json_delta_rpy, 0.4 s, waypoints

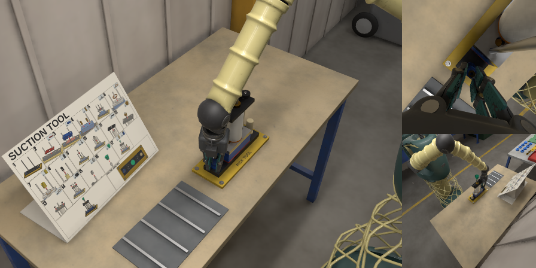R 676 115 69, 4 -17 -98, -98 -21 0, 18. Base. Camera 345 961 1058, 29 -66 -69, -91 -41 1

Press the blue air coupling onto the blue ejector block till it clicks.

{"arm": {"position": {"x": 0.0, "y": 0.6, "z": -10.4}, "rotation": {"roll": 0.1, "pitch": 0.1, "yaw": 0.0}, "grip": 0.00}, "base": {"forward": -0.1, "left": 0.0, "turn_left": 0.0}}
